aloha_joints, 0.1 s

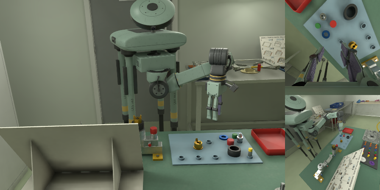R joints -71 109 69 105 65 105 -75, 649 111 982, 0 0 -100, 57 -82 0, 51. Torso joints 577. Base. Camera 1548 -450 1425, -92 24 -32, 27 96 -5
[-1.244, 1.898, 1.198, 1.825, 1.142, 1.828, -1.307, 0.42, 0.577, 0.000, 0.000, 0.000]

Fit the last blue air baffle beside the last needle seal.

[-1.295, 1.853, 1.243, 1.821, 1.208, 1.806, -1.223, 0.42, 0.578, 0.000, 0.000, 0.000]
